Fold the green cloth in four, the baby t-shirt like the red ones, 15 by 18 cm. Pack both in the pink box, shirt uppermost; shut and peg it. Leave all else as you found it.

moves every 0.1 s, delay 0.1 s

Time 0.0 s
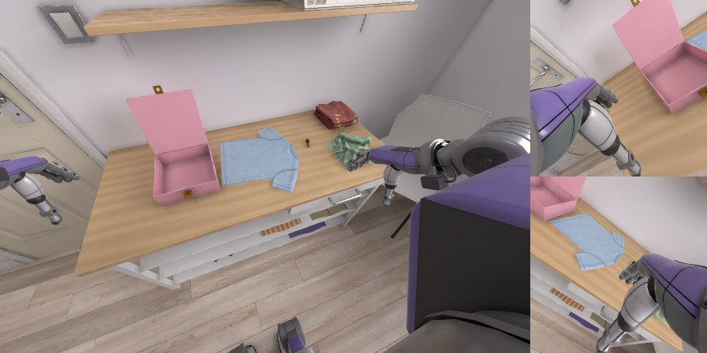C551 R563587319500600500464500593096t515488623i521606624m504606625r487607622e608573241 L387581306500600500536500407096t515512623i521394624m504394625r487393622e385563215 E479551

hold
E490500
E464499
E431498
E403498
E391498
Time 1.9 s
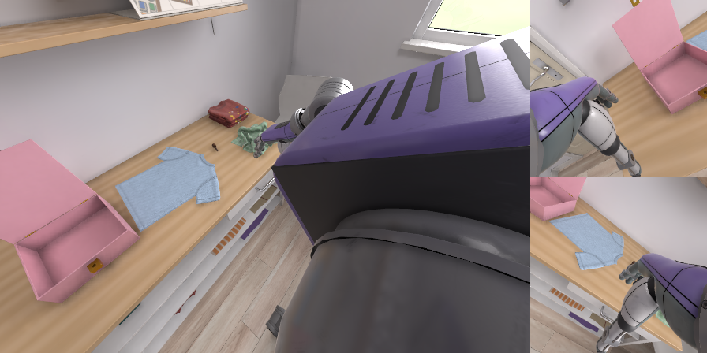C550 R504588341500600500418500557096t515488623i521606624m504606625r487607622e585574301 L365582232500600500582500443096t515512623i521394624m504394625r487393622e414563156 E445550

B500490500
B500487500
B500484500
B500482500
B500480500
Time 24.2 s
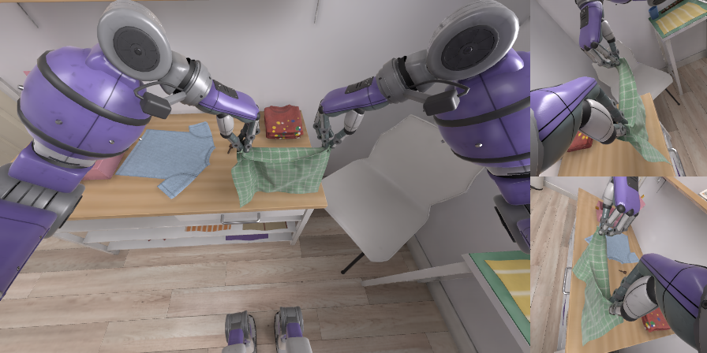C555 R533568324500600500411500546000t515536625i521549625m506552626r488548622e602560276 L486568321500600500406500467000t515459623i522449626m505451624r487453622e409559283 E495555

hold
hold
hold
hold
hold
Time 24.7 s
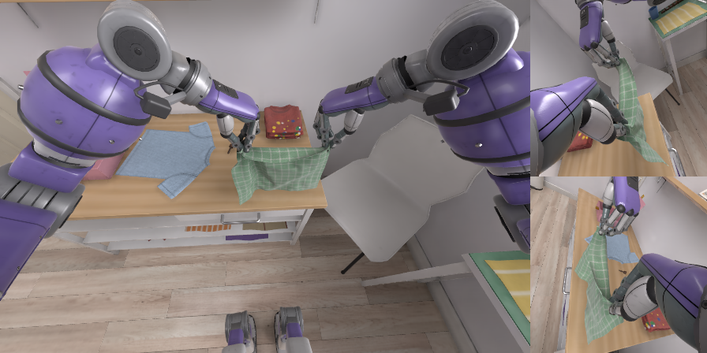C555 R533568324500600500411500546000t515537625i521549625m506552626r488548622e602560276 L486568321500600500406500467000t515459623i522449626m505451624r487453622e409559283 E495555

hold
hold
hold
hold
hold
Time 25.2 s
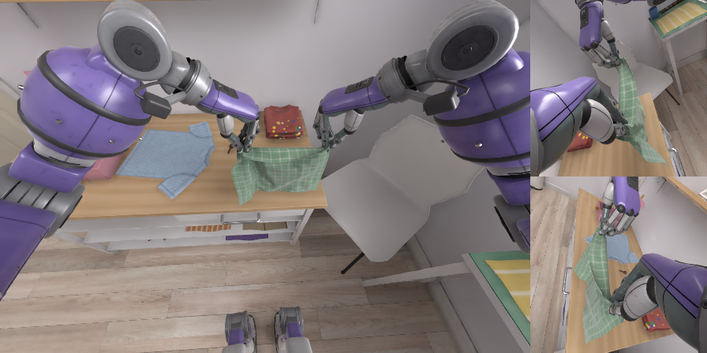C555 R533568324500600500411500546000t515537625i521549625m506552626r488548622e602560276 L486568321500600500406500467000t515459623i522449626m505451624r487453622e409559283 E495555

hold
hold
hold
hold
hold
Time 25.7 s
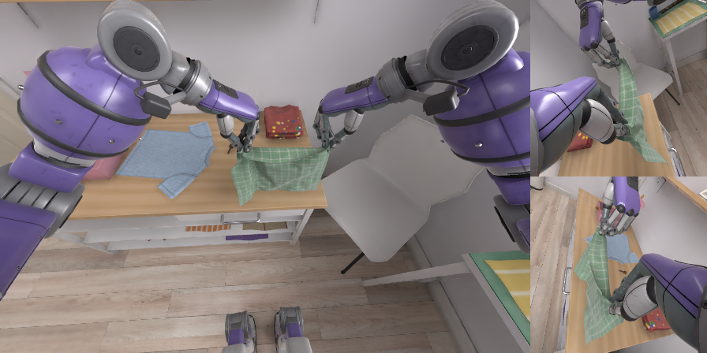C555 R533568324500600500411500546000t515537625i521549625m506552626r488548622e602560276 L486568321500600500406500467000t515459623i522449626m505451624r487453622e409559283 E495555

hold
hold
hold
hold
hold
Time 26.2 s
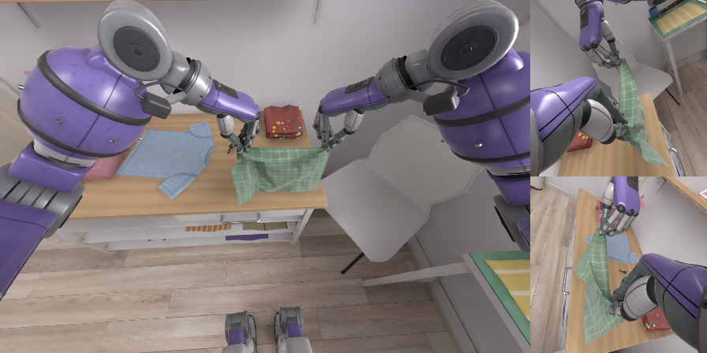C555 R533568324500600500411500546000t515537625i521549625m506552626r488548622e602560276 L486568321500600500406500467000t515459623i522449626m505451624r487453622e409559283 E495555

hold
hold
hold
hold
hold
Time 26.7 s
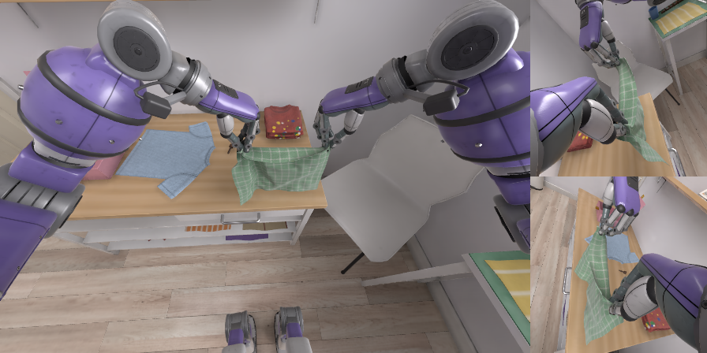C555 R533568324500600500411500546000t515537625i521549625m506552626r488548622e602560276 L486568321500600500406500467000t515459623i522449626m505451624r487453622e409559283 E495555

hold
hold
hold
hold
hold
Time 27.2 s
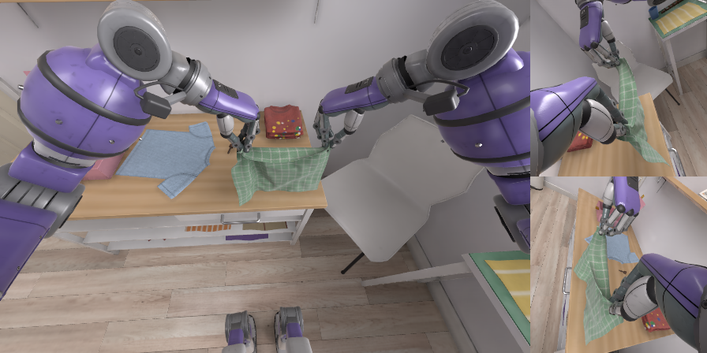C555 R533568324500600500411500546000t515537625i521549625m506552626r488548622e602560276 L486568321500600500406500467000t515459623i522449626m505451624r487453622e409559283 E495555

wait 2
R500505502 L500505502
R500510503 L500510503
R500514504 L500514504
R500514505 L500513505
R500513505 L499513505
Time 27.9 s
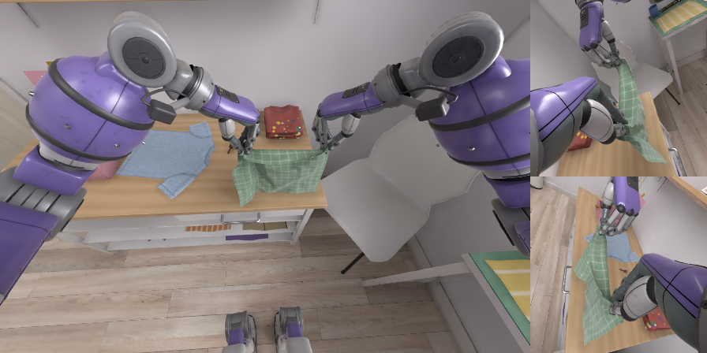C555 R533572326500600500411500546000t515537625i521549625m506552626r488548622e602562275 L486572322500600500406500467000t515459623i522449626m505451624r487453622e410561282 E495555

R500513505 L500513506
R500513506501500500500 L500514507
R500513508 L500513507501500500500
R499513509501500500500 L500513508
R499513509502500500500 L499512510502499500500
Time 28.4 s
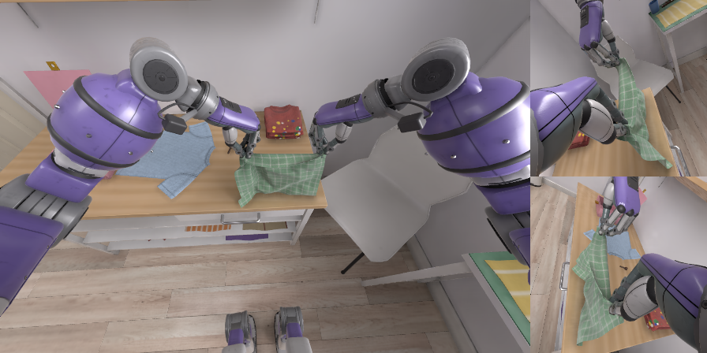C555 R533579329500600500411499547000t515537625i521549625m506552626r488548622e601565274 L486579326500600501406501467000t515459623i522449626m505451624r487453622e410564281 E495555

R499513511502500500500 L499513511
R500513513502500500500 L499514513502500500500
R500514514502500500500 L500514514503500501500
R499515515503500500500 L500514515503500501500
R499515516503500500500 L499514516503500500500
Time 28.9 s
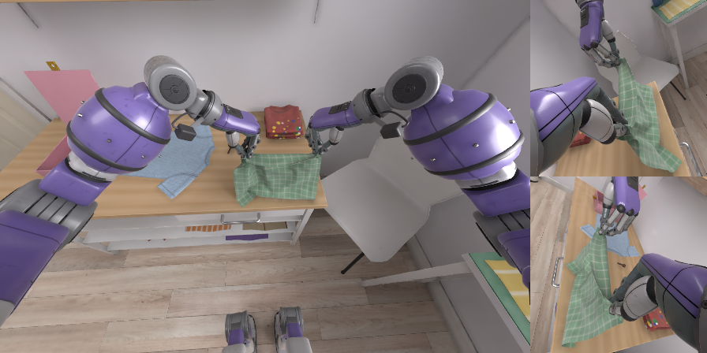C555 R532586336499600504411498546000t515537625i521549625m506552626r488548622e599568274 L486586332500600504406501467000t515459623i522449626m505451624r487453622e412566280 E495555

R499514517503500500500 L499515517
R499514518 L499515518502500500500
R499515518503500500500 L499515518503500500500
R499516518504500500500 L498515518504500500500
R499516517504500500500 L499516517504500500500
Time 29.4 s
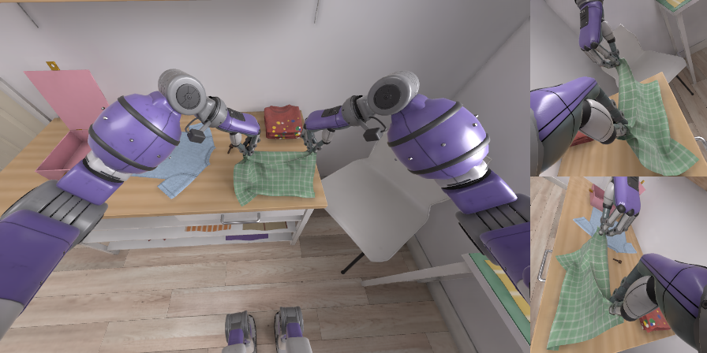C555 R532594345499600508411496546000t515537625i521549625m506552626r488548622e595571276 L485594341500600508406503467000t515459623i522449626m505451624r487453622e415568281 E495555

R499515517504500501500 L499516517504500501500
R499516517504500501500 L499516517505500501500
R499516517505500500500 L499515518505499500500
R499516518505500500500 L499515518505499500500
R498515518505500500500 L499515518504500500500
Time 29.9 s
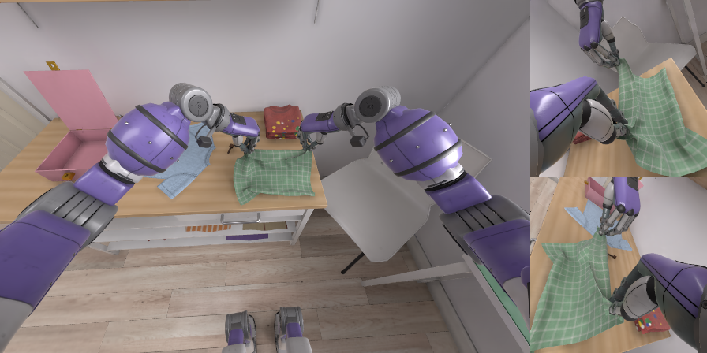C555 R531602354499599516411492546000t515537625i521549625m506552626r488548622e590574277 L485602351499599515406504467000t515459623i522449626m505451624r487453622e418570281 E495555

R499515518504500500500 L499515517504500501500
R499514517504500500500 L499514517505500501500
R499513517504500501500 L499513517505500500500
R498512516505500501500 L498513517504500500500
R499512516504500500500 L499512516504500500500
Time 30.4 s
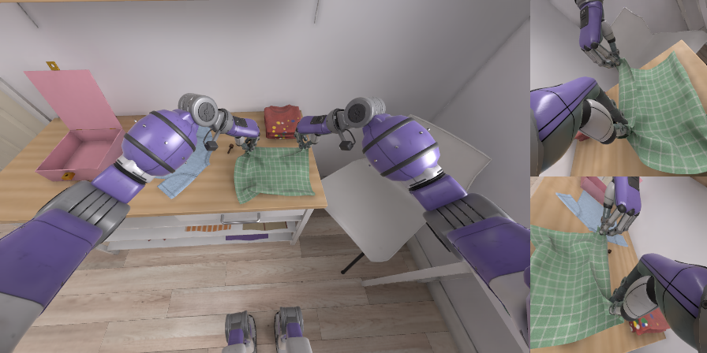C555 R531609364498597522411488545000t515537625i521549625m506552626r488548622e585576279 L484609360499597523406506468000t515459623i522449626m505451624r487453622e422571283 E495555

R499511516504500500500 L499511516504500500500
R499510516504500500500 L499510515504500501500
R499510515504500500500 L499510515504500501500
R499510514504500500500 L499509514504500500500
R499509513 L499509514504500500500
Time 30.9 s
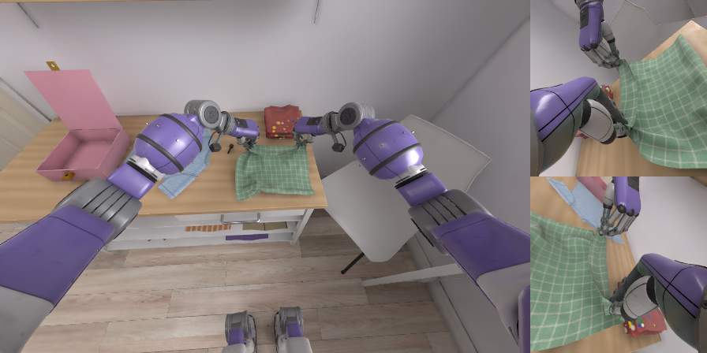C555 R530615372497596529411484544000t515537625i521549625m506552626r488548622e580577282 L484615369498596529405507468000t515459623i522449626m505452624r487453622e427571285 E495555

R498508513503500500500 L498508513503500500500
R499507513503501500500 L499508513503500500500
R499508512503501500500 L499508512503499500500
R499507512503500500500 L499507512503499501500
R499506511503500500500 L499506512503500501500
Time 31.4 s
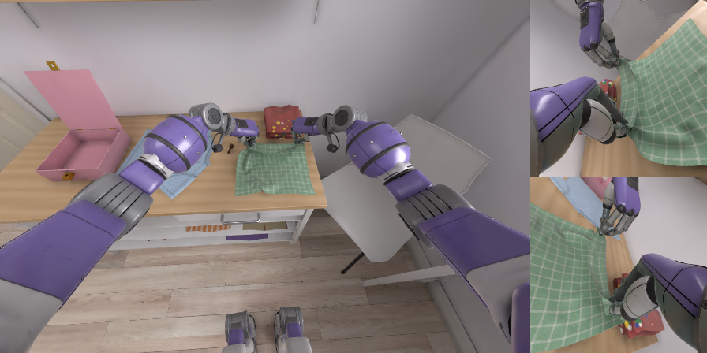C555 R529619379497594534412482544000t515537625i521549625m506552626r488548622e575577285 L483619375498594534406509468000t515459623i522449626m505452624r487453622e432571287 E495555

R499506511503500500500 L499506512503500500500
R499506510503500500500 L500506511
R499504507 L499504507502500500500
L500501502
hold
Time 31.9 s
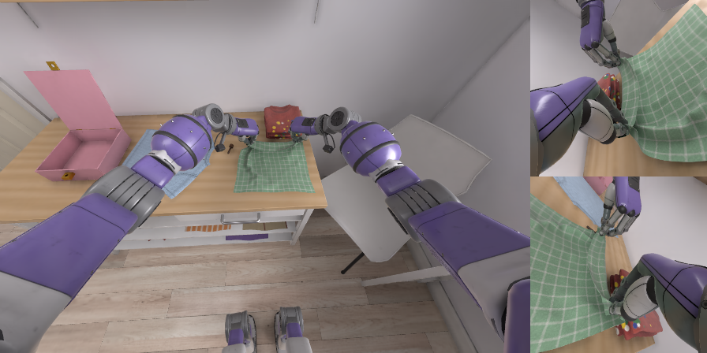C555 R529622384497593537412480543000t515537625i521549625m506552626r488548622e572577287 L483622381498593537406510469000t515459623i522449626m505452624r487453622e436569289 E495555

hold
hold
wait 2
R501497496498500500500 L500497497498500500500
R501493493497500500500 L500493493497500500500
R501491491497500500500 L500491491497500500500
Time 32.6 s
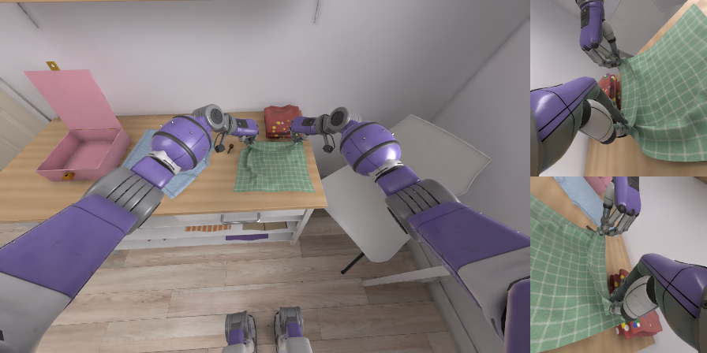C555 R529621383497593536412481543000t515537625i521549625m506552626r488548622e573576287 L483621380497593536406510468000t515459623i522449626m505452624r487453622e435569289 E495555

R501492490497500500500 L500492491496500500500
R501493488496500500500 L500493491496500500500
R502493488496500500500 L501493490496500500500
R502495487496499500500 L501495488496500499500
R501496486495499500500 L501496487495500499500
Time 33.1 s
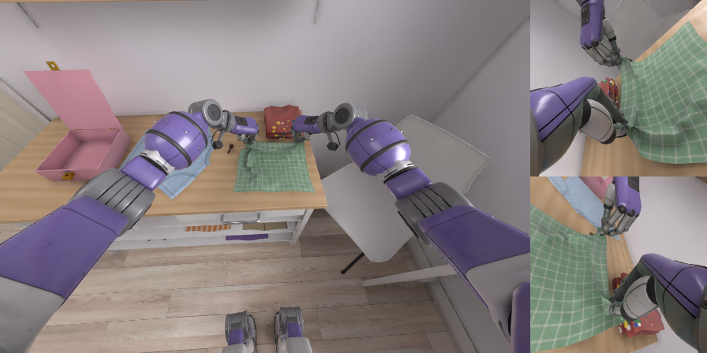C555 R530617377497595530412483544000t515537625i521549625m506552626r488548622e578576284 L483617374497595530406508468000t515459623i522449626m505452624r487453622e431570287 E495555

R501499485494500499500 L501499486495500499500
R501501484494500499500 L501501484494500500500
R502503482494500499500 L501503482494500500500
R502504481494500500500 L501504482493500499500
R501506481493500500500 L501506481493500499500e492502495
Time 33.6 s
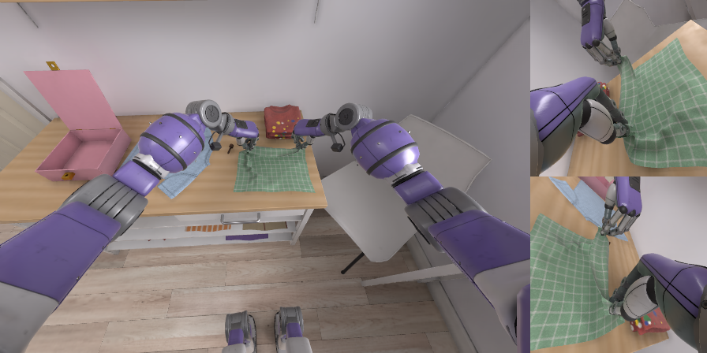C555 R531617368499598521412489545000t515537625i521549625m506552626r488548622e582577281 L484617366498598521406505467000t515459623i522449626m505452624r487453622e428572285 E495555

R501507481493500500500 L501506481493500499500
R501507482494500499500 L501507482494501500500
R502507483494501500500 L501508483494501500500
R502508484495502500500 L501508484495501500500
R501509485496503500500 L501509485496502499500
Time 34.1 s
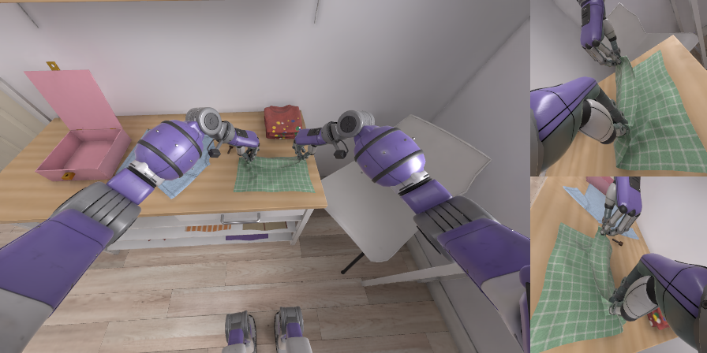C555 R531621358499600510412494547000t515537625i521549625m506552626r488548622e585578277 L484621356499600510405502468000t514458623i522449626m505452624r487453622e425574282 E495555

R501509486496503500500 L501509487496502499500
R501509487496503500500 L501510487496502500500
R501510488497502500500 L501510489497502500500
R501510490498502500500 L500510490498502500500
R501510491497503500500 L500510491498502500500
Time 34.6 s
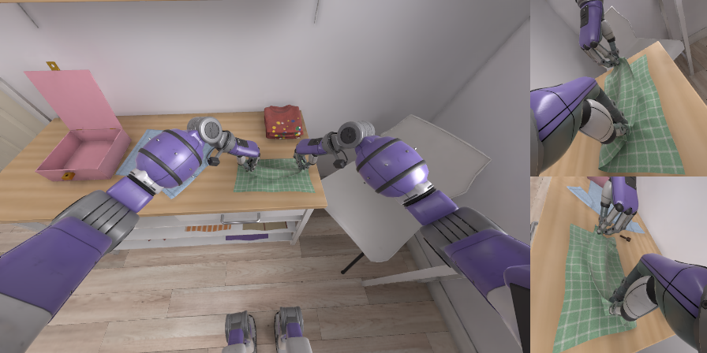C555 R532626351499600504414497552000t515537625i521549625m506552626r488548622e587580273 L485626349500600504404501471000t514458623i522449626m505451624r487453622e424576280 E495555

R500510491 L501510491497502500500
R500510492498502500500 L501509492
R501509493498502500500 L500509493498501500500
R501505496 L500506495
hold
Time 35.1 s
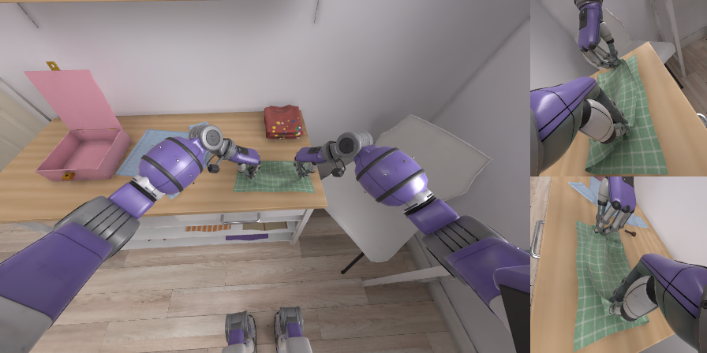C555 R532631347499600500417499555000t515537625i521549625m506552626r488548622e587582270 L485631345500600500404500473000t514458623i522449626m505451624r487453622e424578278 E495555

hold
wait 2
R500504498 L500503499
R500507496 L500507497
R500509494 L500509496
R500508495 L500509497
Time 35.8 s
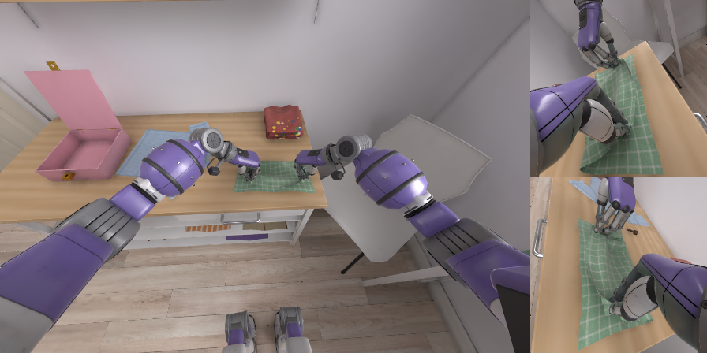C555 R532633345499600500417499555000t515537625i521549625m506552626r488548622e587583269 L485633344500600500404500474000t514458623i522449626m505451624r487453622e424579277 E495555

R501509495 L500509497
R501509496 L501508496
R500506497 L501505497
L500502499
hold
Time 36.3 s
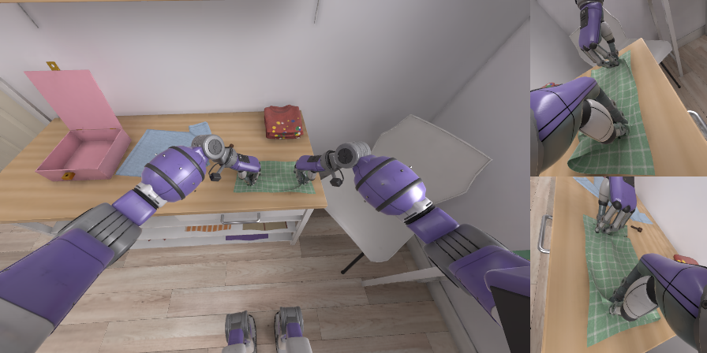C555 R532636344499600500417499555000t515537625i521549625m506552626r488548622e587584267 L485636342500600500404500473000t514458623i522449626m505451624r487453622e424580276 E495555

hold
R503500499t505539479i497478488m499489493r500502500 L497501499t506468482i497523488m500507495r500497500
R505500497t502517492i499501499m498503498r500508500 L494501498t503490495i499503498m499492500r499488501
R506500496t500489499i500520500m498520500r499525501 L492501498t501517501i499481500m499481501r498470502
R506500496t500477500i500526500m498523500r499528501 L492501498t501528502i499476500m500477501r499469501
R506500496t500471502i500525499m499520500r501518499 L493500498t501532502i499478499m500479501r501481499
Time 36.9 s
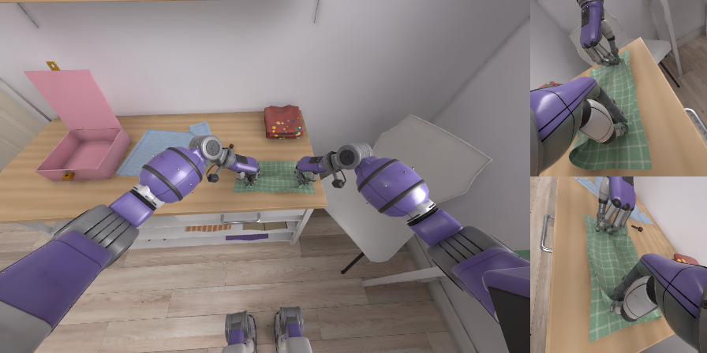C555 R534636342499600500417499555010t515536623i521560626m505563625r487563623e589583265 L483636342500600500404500473009t515463623i521439626m504439624r486433624e422580275 E495555

R506499496t500484501i500514500m499511500r501510498 L494500498t500516500i500486499m500484500r502494498
R506500496t500496500i500504500m500504500 L493500499t500504500i500495499m500489500
R506500496m500501500r500503500 L493500498m500492500
Lm500497500
Lm500502500
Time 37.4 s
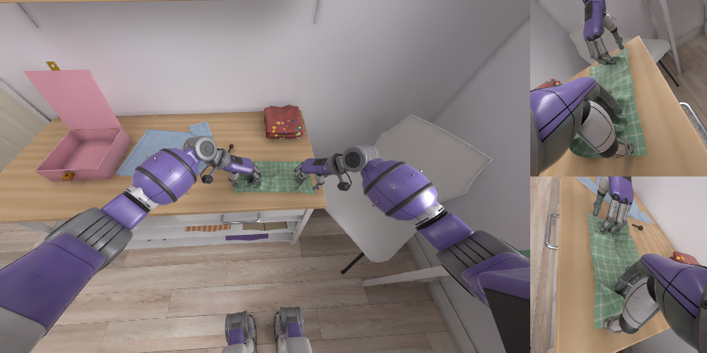C555 R537636340499600500417499555048t515515624i521578626m504578625r488579621e592582263 L479636341500600500404500473051t515486624i521421625m504417625r488421622e420580273 E495555

Lm500504501
hold
Lm500502500
hold
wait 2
R501494499 L499494500
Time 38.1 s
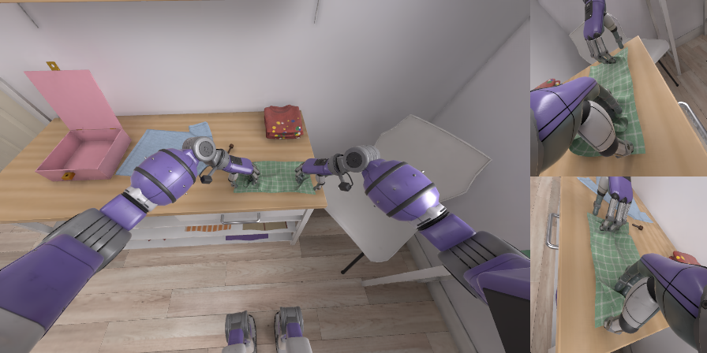C555 R537636340499600500417499555048t515515624i521578626m504578625r488579622e592582263 L479636341500600500404500473049t515485625i521421625m504421625r488421622e420580273 E495555

R502487499 L498487500
R504482499 L496481500
R504480498 L495479500
R506479498 L492479500
R508478498 L489478499
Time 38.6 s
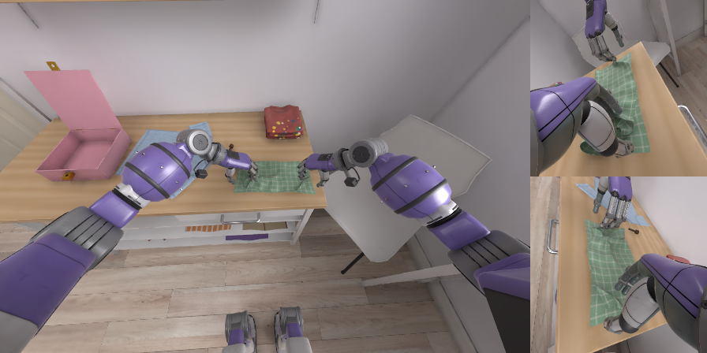C555 R539627339499600500417499555048t515515624i521578626m504578625r488579622e596579263 L477627341500600500404500473049t515485625i521421625m504421625r488421622e416577274 E495555

R509480499 L487480498
R509482499 L486482498
R509485499 L486485498
R508488500 L488489499
R505493500 L493494500
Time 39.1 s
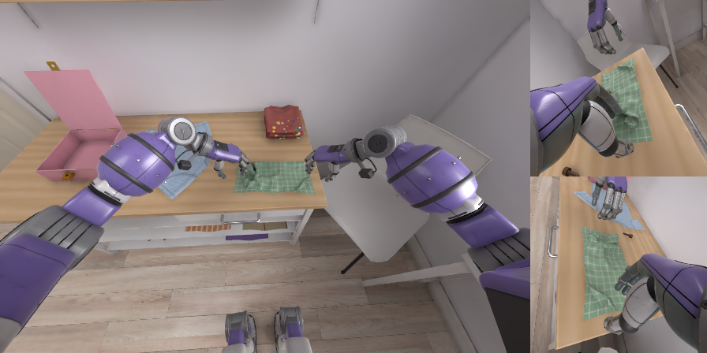C555 R544618339499600500417499555048t515515624i521578626m504578625r488579622e600575263 L470618340500600500404500473049t515485625i521421625m504422625r488421622e410574272 E495555

L497497500
hold
hold
R495501503500502500500t500499500i500501500m500501500r500501500 L506501502500499500500i500499500m500499500r500499500
R491502505500504500500 L512502504500497499500
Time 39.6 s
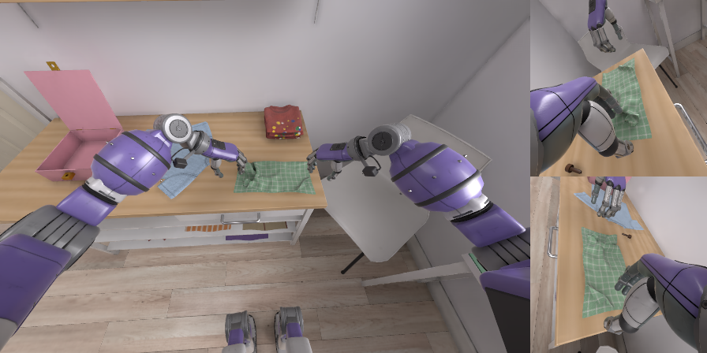C555 R544618339499600500417499556048t515515624i521578626m504578625r488579622e600575263 L470618340500600500404500473049t515485625i521421625m504421625r488421622e410574273 E495555

R489502506500505500500 L515503505500496499500
R489503507501505500500 L515504505500496500500
R488505507501505500500 L516505505500496500500
R488507506500506501500 L517506505501495499500
R487508506500507501500 L517508505501495499500
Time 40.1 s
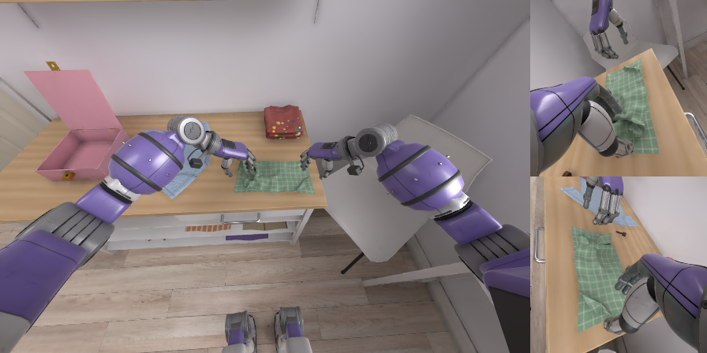C555 R538620343499600500423499564050t515515624i521579626m504579625r488580622e595578265 L478620343501600500406501466050t515485625i521421625m504421625r488420622e415576275 E495555

R488509506501507501500 L516510504500495499500e509503503
R490511506501507500500 L514511504500494499500
R491513505501507500500 L513511505501494499500
R492514503501506500500 L512513504501495500500
R494514502500504500500 L509515503
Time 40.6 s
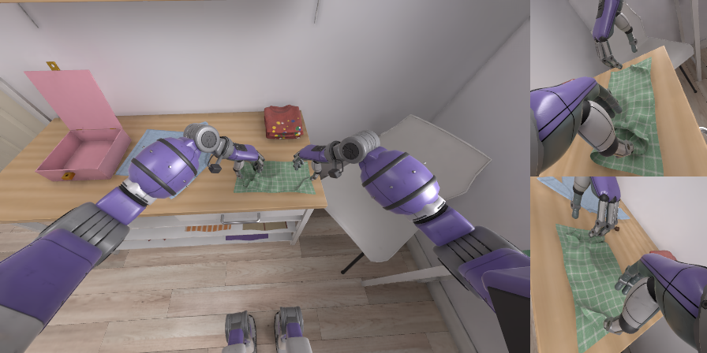C555 R532626345498600502431498573050t515514624i521579626m504579625r488580622e589583265 L486626345502600501410502457050t515485625i521421625m504421625r488420622e421578275 E495555

R495515502500502500500 L508516502500499500500
R496516502 L505517502
R498516501 L504516501
R499516500 L502515500
R499514500 L501513500
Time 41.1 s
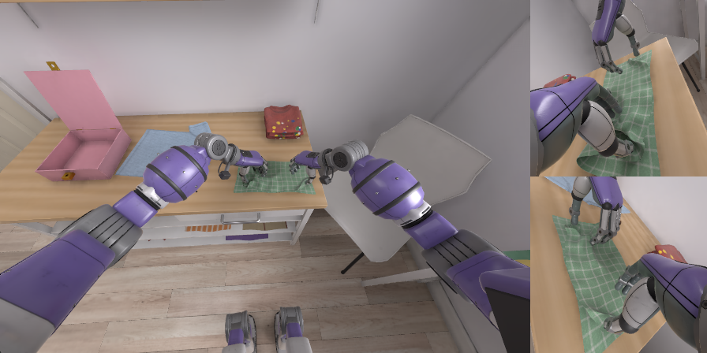C555 R531634346498600502433498574050t515514624i521579626m504579625r488580622e586586265 L488634346502600501410502456050t515485625i521420625m504421625r488420622e425581275 E495555

R500512500 L500511500
L500508500
hold
hold
R500501500
R500501499t499497500i500503500m500503500r500503500 L499501500t500503500i500497500m500497500r500497500
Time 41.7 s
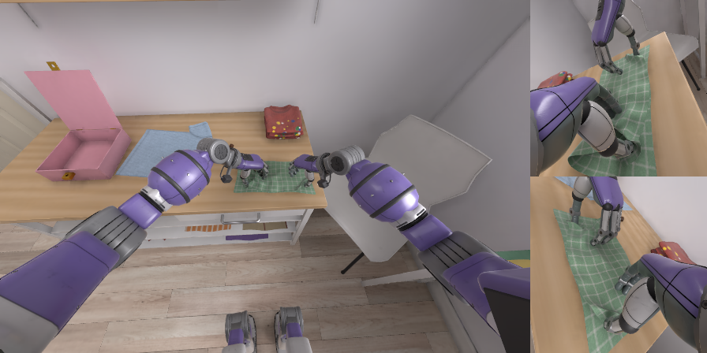C555 R531637346498600502433498574049t515515624i521579626m504579625r488580622e585586265 L488637346502600501410502456050t515486625i521420625m504421625r488420622e426581275 E495555

R502501498t499490500i500508500m500508500r500508500 L497501499t500510499i500492500m500491500r500491500
R504501497t500482500i500513500m500513500r500513500 L494501498t500518499i500487500m500486500r500486500
R504501496t500480499i500512500m500512500r500512500 L493501497t500524498i500485500m500484500r500484499
R504501495t500483499 L493501496t500521498i500489500
R504501495t500489498 L493500496t500514498m500495500
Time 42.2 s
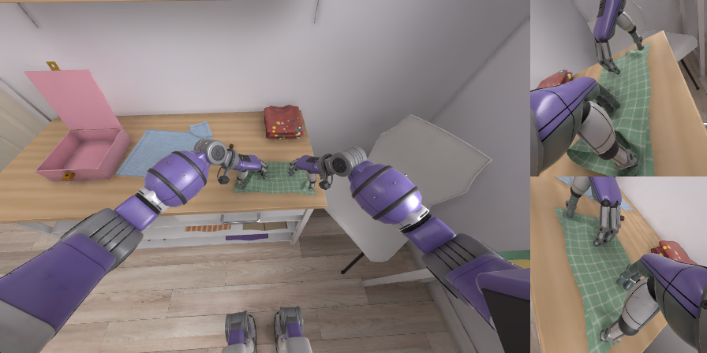C555 R532637344498600502433498574083t515495624i521594626m504593625r488594622e587586263 L486637345502600501410502456091t515509623i521403625m504403625r488403621e424582274 E495555

R504500496t500495499 L493500497
R503500498t500506501i500498500m500498500r500496500 Lt500496501
Rt501518503i500493501m500496500r500494500 Lt500493502i500502500r500502500
Rt501526503i499489501m500494500 L500500500t500483504i500507501m500504500r500507500
Rt501521501m500495499r500497500 Lt500474504i500513502m500507500
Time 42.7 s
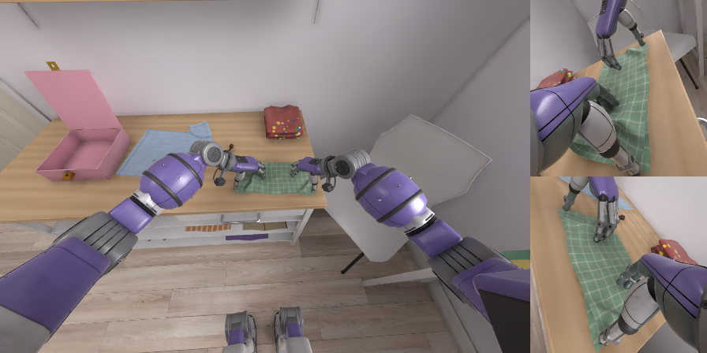C555 R533637343498600502433498574070t515504626i521588626m504590625r488590622e588586262 L484637344502600501410502456090t515508624i521404625m504402625r488404621e422582273 E495555

Rt500511500i500496500m500497500r500498500 Li500511501r500505500
Rt500501499i500500499m500498500r500496500 Lt501489501i500505500r500503500
Rt500483498i501511499m500507501r500506500 Lt501500499i500499499r500503500
Rt500480498i500511499m500507500 Lt500505499r500503500
Rt500480497r500507500 Lt500505499r500504501
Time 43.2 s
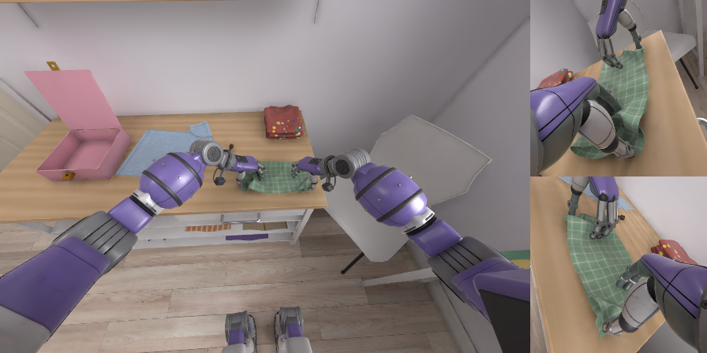C555 R533637343498600501433498574076t515502625i521592626m504593626r488592622e588586262 L484637344502600501410502456066t515492626i521413626m504408625r488410621e422582273 E495555

Rt500488498 Lm500501500r500504501
Lt500504499i500499500
Rt500503501 Lt500504499
Rt500508501
Lm500501500r500501500
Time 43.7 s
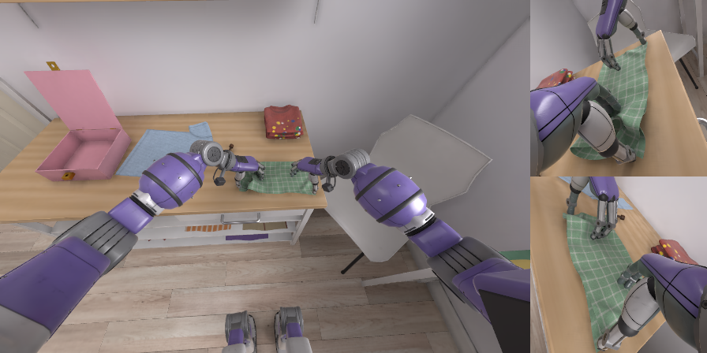C555 R533637343498600502433498574085t515494624i521594625m504594625r488595622e588586262 L484637344502600501410502456071t514497625i521412626m504409625r488414622e422582273 E495555

Rt500505501
hold
hold
R500493500 L500494500
R500486500t500502500 L499486500
R501482500t500501500 L499481500
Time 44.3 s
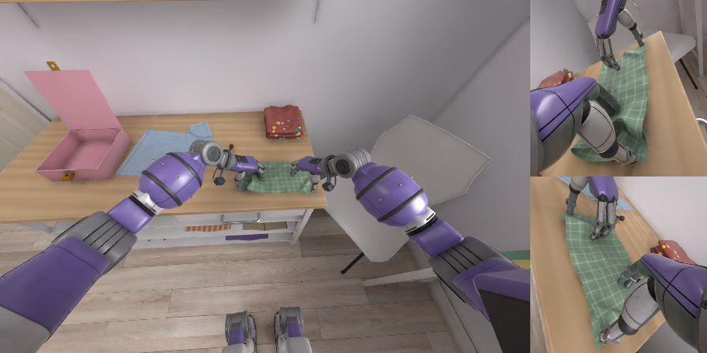C555 R533634343498600502433498574080t515499625i521594625m504594625r488595622e589585262 L484635344502600501410502456072t515498625i521412626m504410625r488415622e421581273 E495555

R502482500500499500500 L498481500t500502500i500495500m500496500r500491500
R505481500500493500500 L495480501500502500500t500507500i500490500m500492500r500486500
R508481501499488500500 L492479500500504500500m500492500
R511482501499485499500 L487481500499505501500r500494499
R515484501499485499500 L482482500499505501500
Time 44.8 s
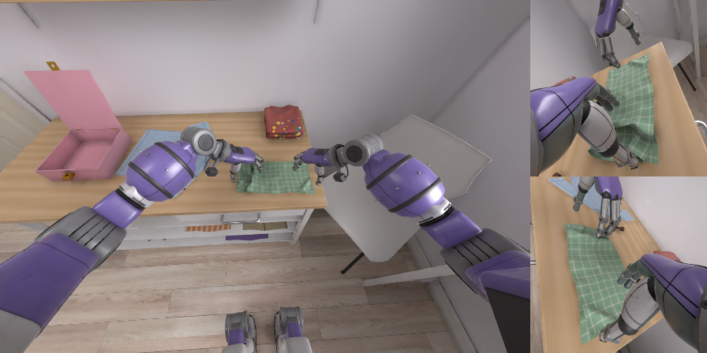C555 R536625344499600501423498563080t515500624i521594625m504594625r488595622e593580265 L480625344502600501408502460088t514505625i521402626m504402625r488401622e417578274 E495555

R518486501499486499500 L480484500499504501500
R518488502499487500500 L479488499500504501500
R518492501499489500500 L480491500500504501500
R516495501500491500500 L481493500499503500500
R510497501500494500500 L489496500
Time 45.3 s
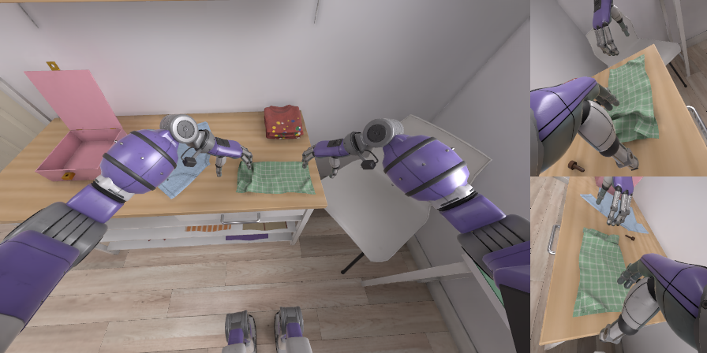C555 R545619344499600500411499545080t515500624i521594625m504594625r488595622e597574268 L470618343500600500406500467088t514505625i521401626m504402625r488401621e411574274 E495555

L495498500
R500500500 L500500500
hold
hold
hold
B504502500
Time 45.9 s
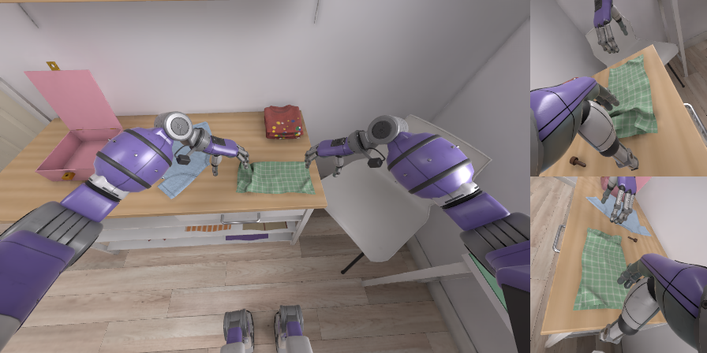C555 R546619344499600500410499543080t515500624i521594625m504594625r488595622e598574269 L469618343501600500406500467088t514505625i521401626m504402625r488401621e411573274 E495555

B514508500
B528517500
L498502503500500500500 B539524501
B545528501
B544527501
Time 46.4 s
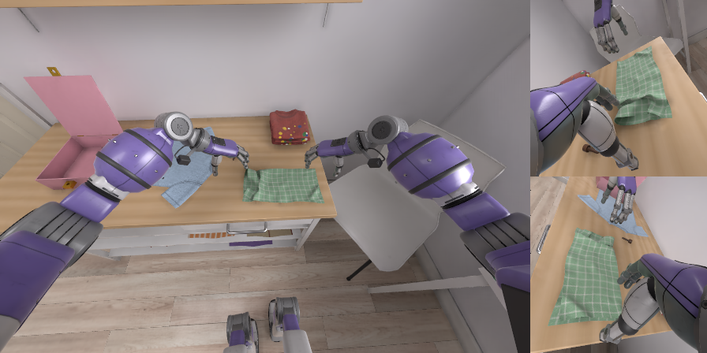C555 R546619344499600500410499543080t515500624i521594625m504594625r488595622e598574268 L469618343500600500406500467088t514505625i521401626m504402625r488401621e411573274 E495555

B535522500
B522513500
hold
L502498497
hold
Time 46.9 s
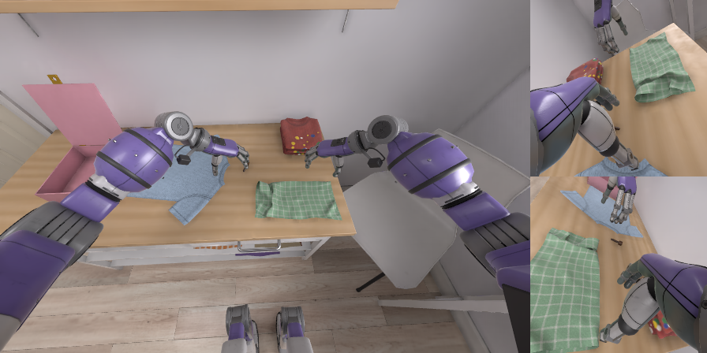C555 R546619344499600500410499543080t515500624i521594625m504594625r488595622e597574269 L469618343500600500406500467088t514505625i521401626m504402625r488401621e411573274 E495555

hold
hold
hold
hold
R493500498500496500500t500501500i500498500m500498500r500499500 L506501496500502500500m500502500r500502500
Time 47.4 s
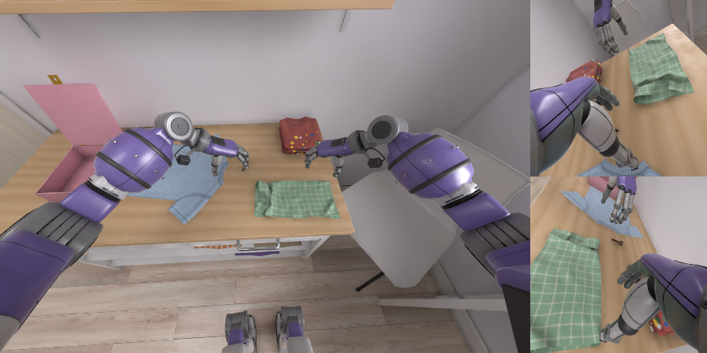C555 R546619344499600500410499543080t515500624i521594625m504594625r488595622e597574269 L469618343500600500406500467088t514505625i521401626m504402625r488401621e411573274 E495555

R486501498500493500500t500507500i500492500m500493500r500493500 L511502493500504501500t501494500i500506500m500507500r500508500
R482503497500490500500t500512500i500488500m500488500r500489500 L515504490500506501500t501489500i500511500m500512500r500513500
R481504496500489501500t500511500i500488500m500488500r500489500 L516505490500506501500t500490500m500512500r500513500
R479505496500488501500t500511500i500490500m500489500r500489500 L518507489499507502500t500490500i500509500m500512500r500512500
R479507496500487501500t500503500i500495500m500495500r500495500 L518508489499507502500t500490500i500510500m500511500r500506500
